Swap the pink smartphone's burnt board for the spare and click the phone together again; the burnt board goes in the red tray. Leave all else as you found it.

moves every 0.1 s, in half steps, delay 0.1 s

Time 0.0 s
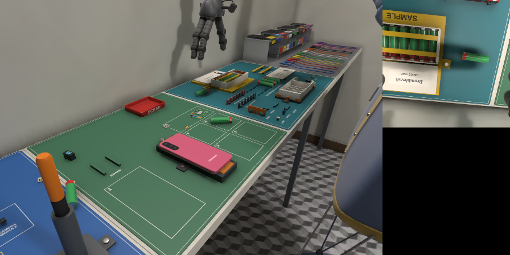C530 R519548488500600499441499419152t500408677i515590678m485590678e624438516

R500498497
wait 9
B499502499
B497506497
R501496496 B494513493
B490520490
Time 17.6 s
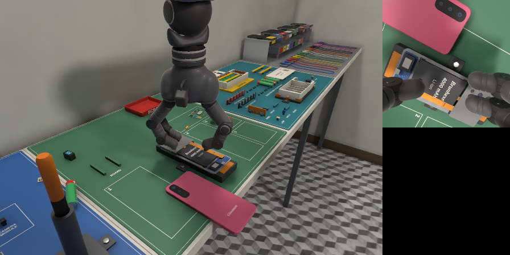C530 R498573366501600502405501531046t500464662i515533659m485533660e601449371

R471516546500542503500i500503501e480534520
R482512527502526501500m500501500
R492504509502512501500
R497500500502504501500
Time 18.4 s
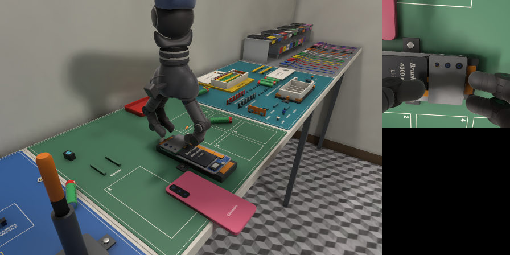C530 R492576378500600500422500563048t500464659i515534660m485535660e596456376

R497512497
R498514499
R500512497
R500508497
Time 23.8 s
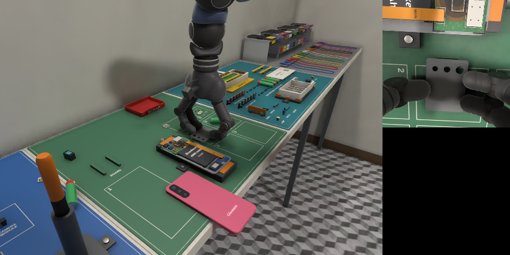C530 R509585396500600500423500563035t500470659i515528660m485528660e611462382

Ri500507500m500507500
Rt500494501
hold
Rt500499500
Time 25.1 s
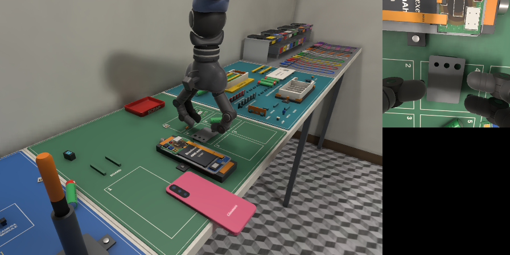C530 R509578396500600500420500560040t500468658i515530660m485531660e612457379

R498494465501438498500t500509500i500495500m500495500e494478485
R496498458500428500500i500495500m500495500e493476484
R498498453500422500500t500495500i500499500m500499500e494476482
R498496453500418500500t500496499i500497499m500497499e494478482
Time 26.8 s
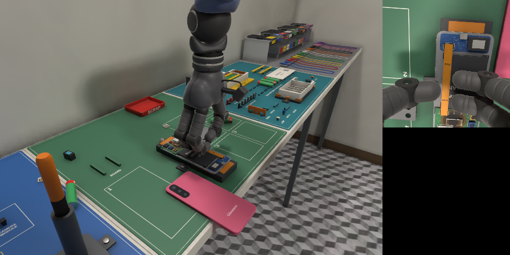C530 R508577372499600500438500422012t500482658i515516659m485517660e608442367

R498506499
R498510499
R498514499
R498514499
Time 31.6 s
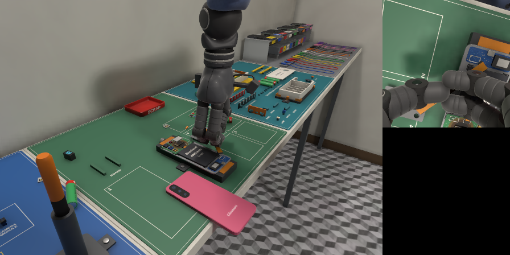C530 R515576377500600500459500409000t500492657i515504658m485505659e615441367

R565504544500434500500e564522520
R556512537501442498500e561544533
R541524526501458498500e546558542
R525530516501474498500e525544532
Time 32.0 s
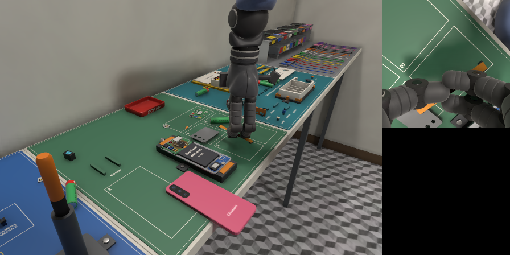C530 R529578386499600500505500400000t500492657i515504658m485505659e630447372

R512526505501486498500
R503516497
R498510496
R498508499
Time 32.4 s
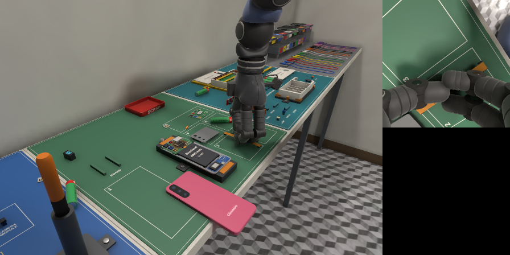C530 R533584389500600500518500402000t500492657i515504658m485505659e633453376

R500506500
hold
hold
Rt500506497i500497499
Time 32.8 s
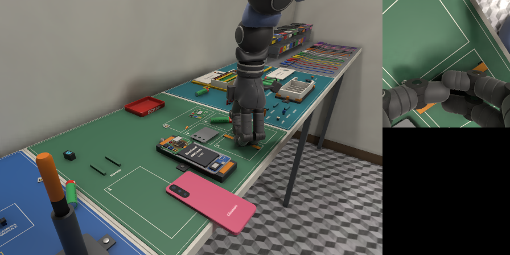C530 R533585389500600500518500402000t500492657i515504658m485505659e633454377

Rt500502498i500500499m500499499
Rt500495500i500507501m500506500
Rt500489501i500512502m500511501
Rt500489501i500511502m500512501
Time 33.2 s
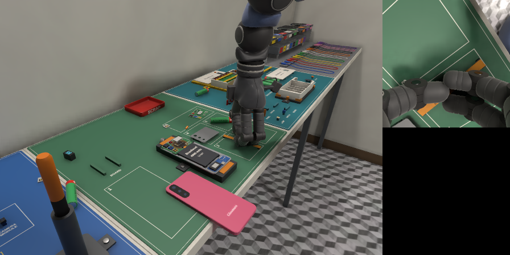C530 R533585389500600500518500402000t500490657i515508658m485508659e632454377

Rt500493501
Ri500504501m500503501
Rm500501500
Ri500501500
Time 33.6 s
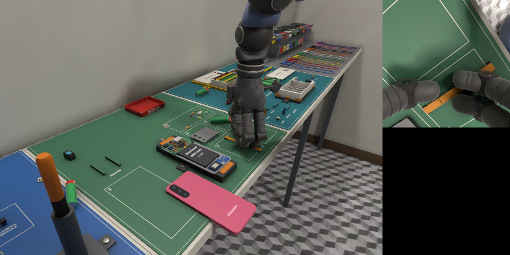C530 R533585389500600500518500402014t500481658i515517660m485518660e632453377

hold
hold
R498496499t500498500i500503500m500503500
R497494503t500496500i500504500m500504500
R496494505t500495500i500505500m500505500
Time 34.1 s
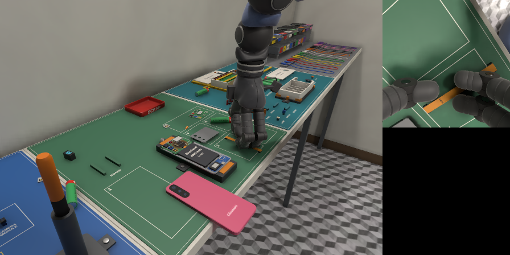C530 R533585389500600500518500402017t500480658i515519660m485519660e632453377

R498496506e507518511
R499496504t500495500i500505500m500505500e508520512
R499498504t500497500i500503500m500503500
R498498506t500495500i500505500m500505500
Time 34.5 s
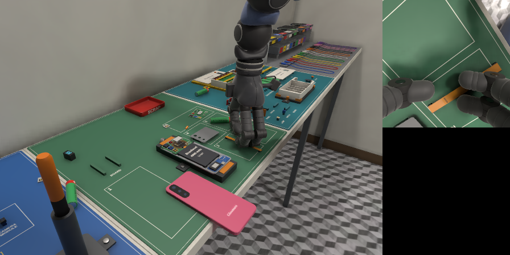C530 R533585391500600500518500402027t500474658i515524660m485524660e633455378

R496498505t500497500i500503500m500503500
R499496504t500494500i500506500m500506500
R499498504t500497500i500503500m500503500
R498496506t500494500i500506500m500506500
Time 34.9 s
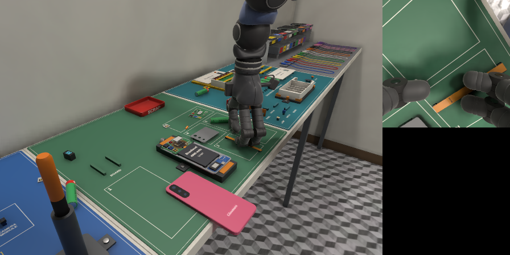C530 R533585392500600500518500402038t500469658i515529660m485530660e633456378

R496496505t500498500i500503500m500502500
R497492503t500494504i500506504m500506504
R499490504t500496504i500505505m500505505
R498488506t500495506i500506507m500506507
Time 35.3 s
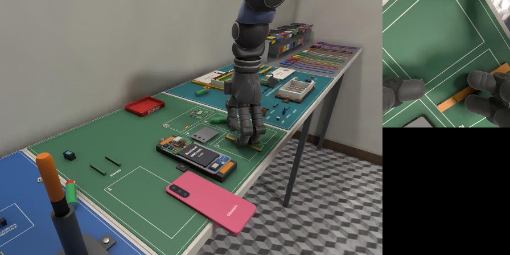C530 R532584394500600500518500402049t500464660i515535662m485535662e632456378

R498488506
R497486503t500496508i500505507m500505507
R498486499m500503505
R500490497t500498503i500502503
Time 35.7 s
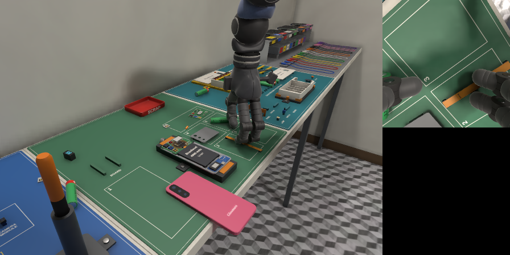C530 R532582395500600500518500402061t500458669i515542671m485542670e633455377

hold
hold
Rt500499500
hold
R498492499
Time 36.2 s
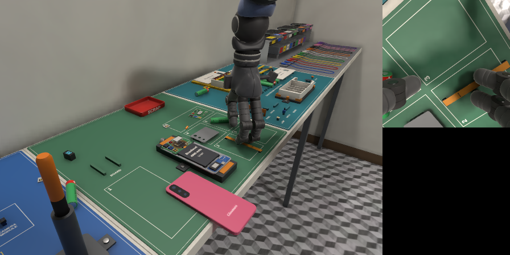C530 R532581395500600500518500402063t500457670i515543672m485543672e633455377

R498484499
R500476497
R498474496
R497480495500502500500
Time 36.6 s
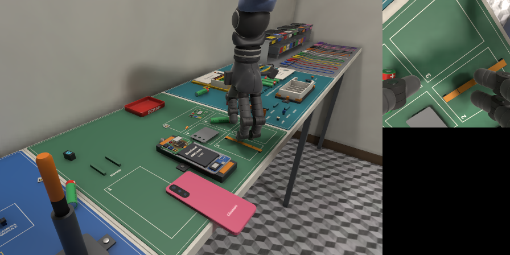C530 R532578395500600500518500402064t500456670i515543672m485543672e633453376

R492488491500506500500t500502498i500495494m500496494
R481496479500516500500t500505492i500495493m500495493e483500501
R464498465500530500500i500495493m500496493e471502504
R449498446500544500500t500502500i500500501m500500501e455506507
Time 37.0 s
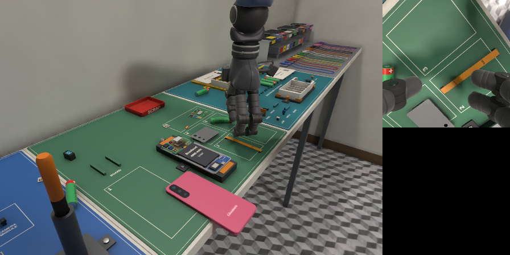C530 R529576393500600500509500400055t500460666i515538666m485538666e632452376

R436498433500556500500t500498502i500499498m500499498e445510509
R427498425500562500500t500501499i500500499m500500499
R426498424500564500500t500503501i500496498m500496498
R433498430502560501500t500499500i500500499m500500499
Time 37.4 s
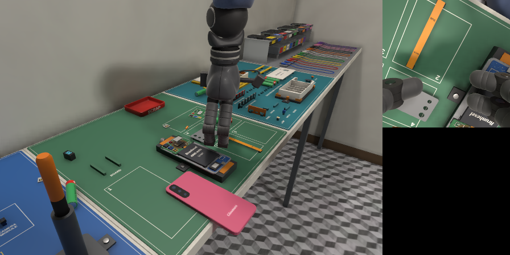C530 R515576379500600500468500405053t500461664i515537664m485537664e621453377

R445498441502550501500t500500499e446510502
R461498456499534502500t500504497i500498499m500497499e462506499
R474496472499522502500t500501497i500501500m500501500e477508502
R488496487i500501500m500501500
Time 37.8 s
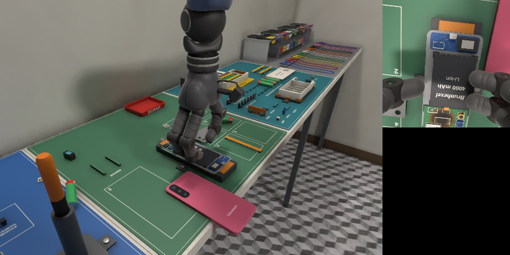C530 R505576368500600500440500420049t500464663i515535664m485535664e609455377

R497498495t500498499
hold
hold
R498502499
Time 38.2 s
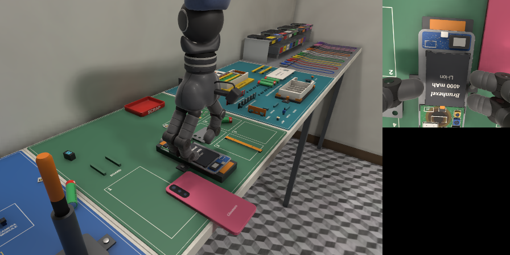C530 R504576367500600500438500422052t500462662i515537664m485536664e608455377

R498506499
R500512497
R500514497
R500512497
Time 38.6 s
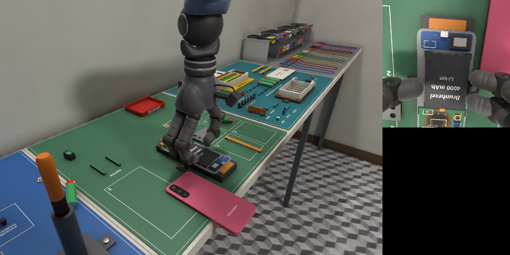C530 R504579367500600500438500422052t500462662i515537664m485537664e607456378

R498508499
hold
hold
Rt500505497i500496497m500496497
Rt500506497i500495497m500495497
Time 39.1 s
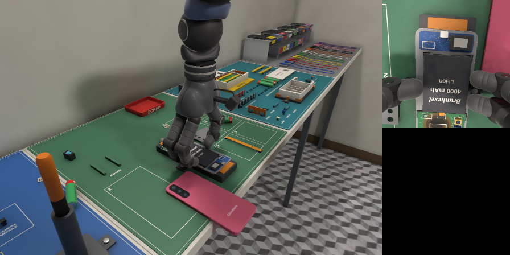C530 R504580367500600500438500422052t500462662i515536663m485536663e607458379

hold
R500498497t500500501i500499500m500499500
Rt500501500
Ri500499499m500499499
Rt500502499
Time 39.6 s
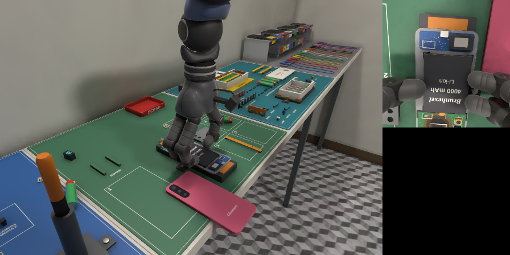C530 R504580367500600500438500422046t500465660i515534661m485534661e607458379

hold
Rt500503498i500498499m500498499
R500498497t500504497i500497499m500497499
hold
R500496497t500505497i500496499m500496499
Rt500506497
hold
Rt500507497i500495499m500495499
hold
hold
Rt500508496i500494498m500494498
hold
Rt500509496i500493498m500493498
hold
Rt500511495i500492497m500492497
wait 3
Rt500513494i500490497m500490497
hold
hold
Rt500514493i500489496m500489496
hold
hold
Rt500516493i500488496m500488496
hold
hold
R500494497t500517491i500487495m500487495
R500492497
R500488497
R500486497t500518490i500485494m500485494
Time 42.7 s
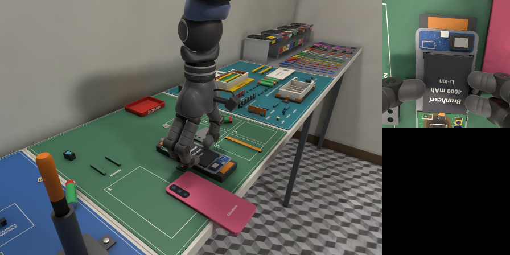C530 R504580367500600500438500422046t500465660i515534661m485534661e607458379

R500484497
R500490497
R498490499
R498488499
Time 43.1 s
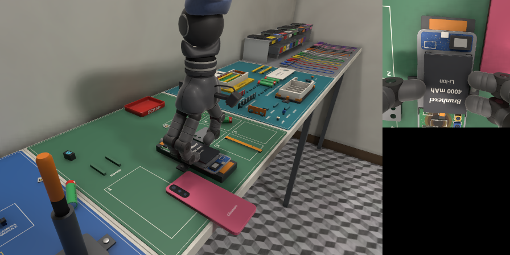C530 R504578367500600500438500422046t500465659i515534661m485534661e607457378

R500488497
R500490497
hold
hold
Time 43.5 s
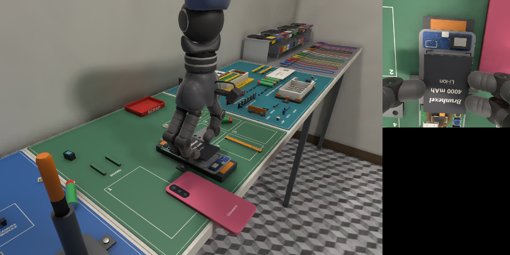C530 R504576368500600500438500422046t500465659i515534661m485534661e608456377

hold
R489498491t500516492i500487495m500487495
R477498483t500514493i500489496m500489496e475498495
R459498474t500512494i500490497m500490497e455498491
R443496462t500511494i500491497m500491497e439500488
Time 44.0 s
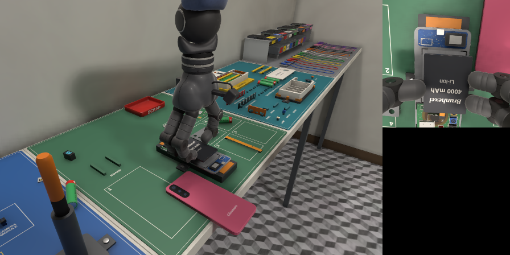C530 R502576366500600500438500422046t500465659i515534661m485534661e605455377

R426498451t500510495i500492497m500492497e424504485
R416498445e413508482
R419506447t500509496i500493498m500493498e415512483
R431512455e428516486
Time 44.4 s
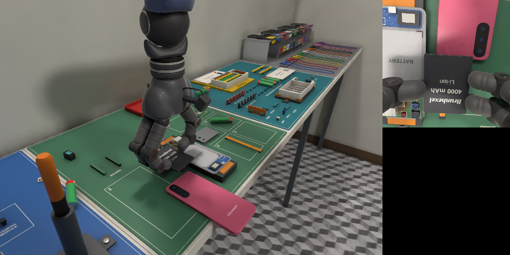C530 R487576357500600500438500422046t500465659i515534661m485534661e590455373

R452524467e446522493
R470530480t500508496
R486526491
R495518496
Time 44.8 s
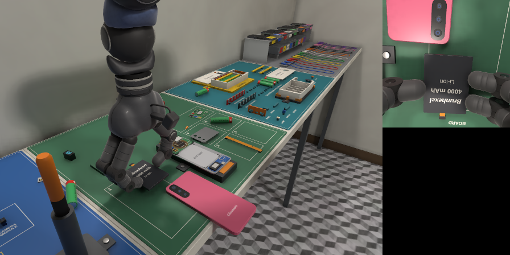C530 R476581350500600500438500422046t500465659i515534661m485534661e577458371

R500512497
R500510497
hold
R500500497
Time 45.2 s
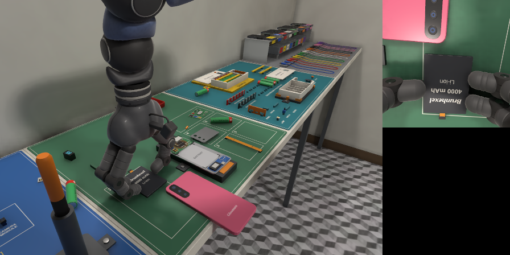C530 R475585350500600500438500422047t500465659i515534661m485534661e576461372

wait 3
R500498497t500506498i500495499m500495499
Rt500502499i500498499m500498499
Rt500499501i500501501m500501501
Rt500498503i500502503m500502503
hold
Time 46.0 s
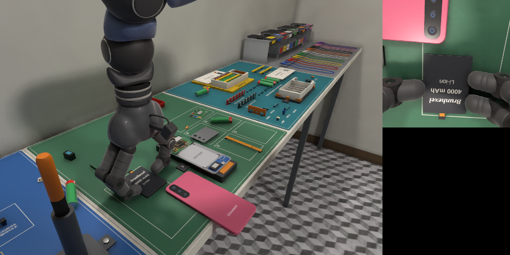C530 R476585350500600500438500422047t500464659i515534661m485534661e576461372

hold
hold
Ri500501501m500501501
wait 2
R498498499i500501502m500501502
R498494499
R500488497
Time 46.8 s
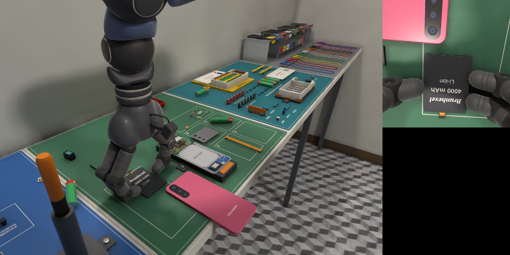C530 R476585350500600500438500422050t500463662i515536664m485536664e576461372

R500482497
R500476497i500500499m500500499
R500472497t500503498i500497495m500497495
R500474500t500511497i500489495m500489495
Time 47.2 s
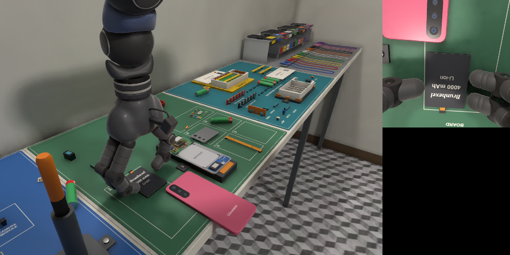C530 R476581350500600500438500422051t500463662i515536665m485536665e577459371

R503478503t500510497i500489497
R509486511498496499500i500490499m500490499e510490498
R516490519498492499500i500487499m500487499
R524494528500490500500t500508500i500489500m500488500
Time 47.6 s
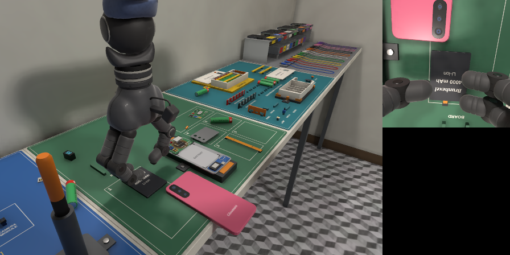C530 R477577351500600500439500421030t500473659i515525660m485526660e579456371

R531498534501488498500t500510500i500495500m500495500
R536498541501486498500t500510500i500496500m500496500
R538498545500484500500t500498499i500498499m500498499
R538498545500484500500t500499500i500498500m500498500
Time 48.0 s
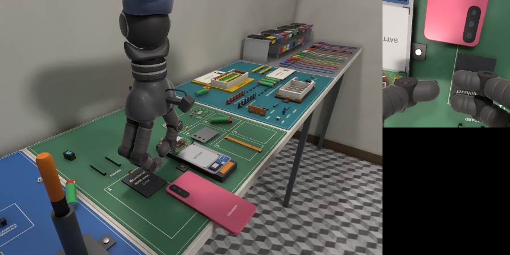C530 R483577359500600500446500416011t500482659i515516660m485516660e586455372

R535498540500486500500t500500499i500499500m500499500e535494506
R527498530501488498500t500505499i500497499m500498499e526494504
R522498524501490498500t500501500i500499500m500499500e520498504
R514500514t500503499i500498499m500497499
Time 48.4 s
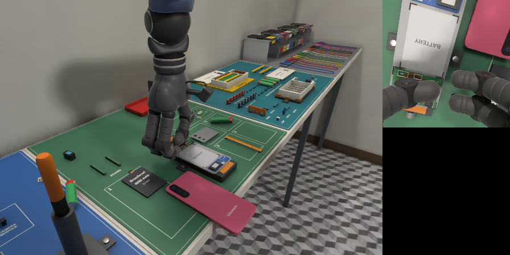C530 R491577368500600500455500411009t500482658i515514660m485514660e594454374

R508500509500496500500t500501501i500501501m500501501
hold
hold
Ri500501500
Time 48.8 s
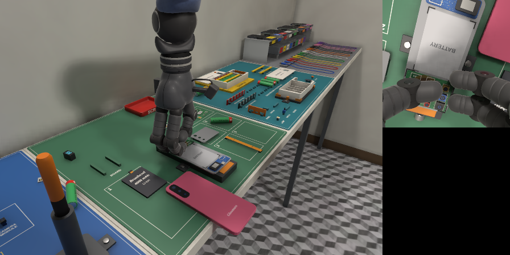C530 R493577371500600499458499409006t500484658i515513660m485513660e596454374

hold
hold
R498504499
R498510499
R498514499
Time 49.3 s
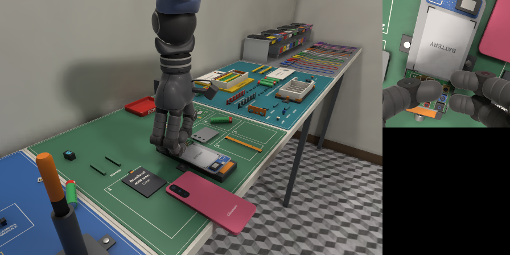C530 R493578371500600499458500409007t500484659i515514660m485514660e596455375

R498512499
R500506497
hold
hold
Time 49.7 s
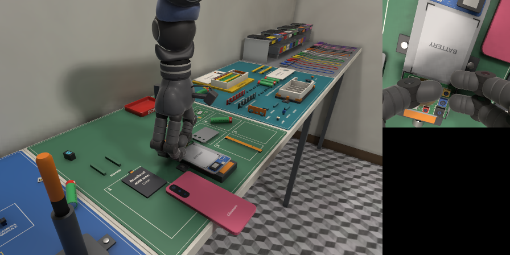C530 R493581371500600499458500409007t500484659i515514660m485514660e596456376

hold
Rt500505500i500495500m500495500
hold
Rt500505500i500495500m500495500
Rt500500499i500500499m500499500
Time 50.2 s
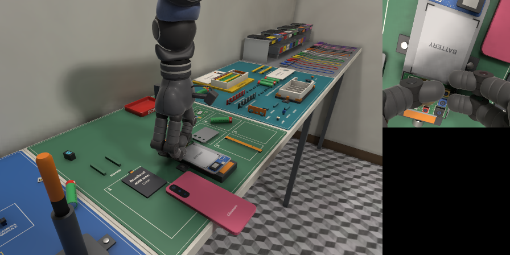C530 R493580371500600499458500409003t500487659i515512660m485512660e596456376

Rt500501498i500500499m500497498
Rt500502498i500500499
Ri500499500
hold
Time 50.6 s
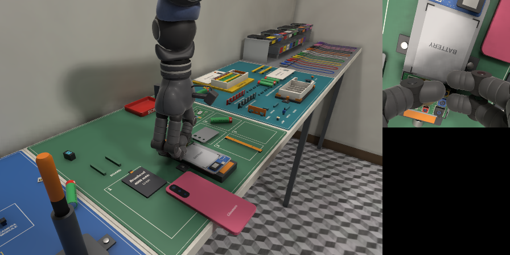C530 R493580371500600499458500409000t500487658i515510659m485511661e596456376

Ri500499500
R498496499
R498490499
R504486495
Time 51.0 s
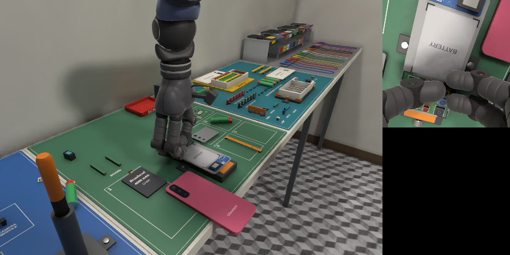C530 R493580371500600499458500409000t500488658i515509659m485511661e596456376

R512484495502502501500
R524488494
R536496491500504500500
R535504490
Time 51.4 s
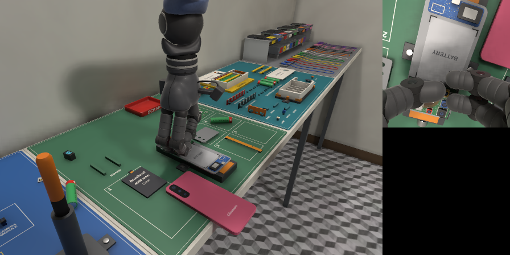C530 R496578370499600500457500410000t500488658i515509659m485511661e599455375

R521510494501502498500
R507510495501502498500
R498508496e496504502
R498504499e497502500
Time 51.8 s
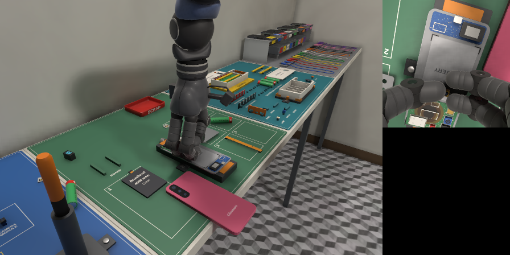C530 R500580369500600500455500411000t500488658i515509659m485511661e603456377

hold
R500498497
hold
hold
Rt500501500m500498499
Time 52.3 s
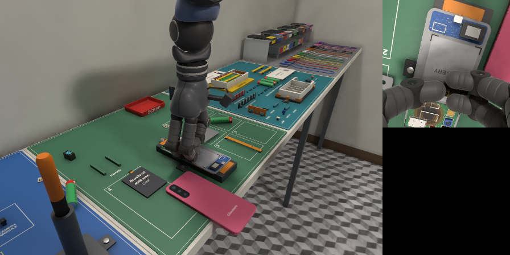C530 R500581369500600500455500411000t500488658i515509659m485511661e603456376

Rt500499500m500499500
Rt500498500i500502500m500502500
Rt500497500i500503500m500503500
Rt500498500i500504500m500504500
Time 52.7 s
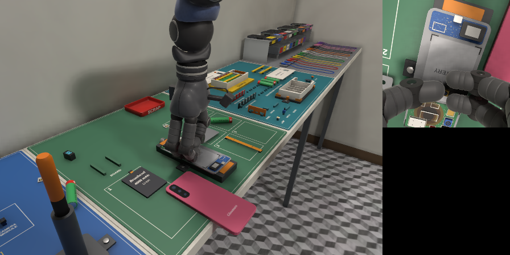C530 R500581369500600500455500411002t500486659i515509659m485512661e603456376

Ri500504501
Rm500501500
Rm500500499
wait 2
R500494497
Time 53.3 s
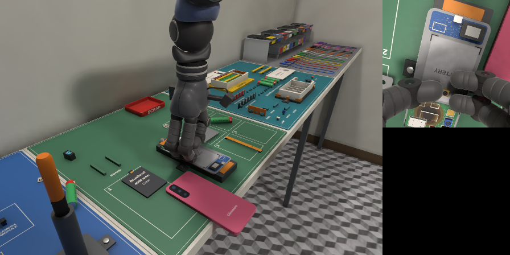C530 R500581369500600500455500411007t500485659i515514660m485514660e603456376

R498488499
R496482499
R490478499498502499500t500498500i500502500m500501500
R476484506497506495500
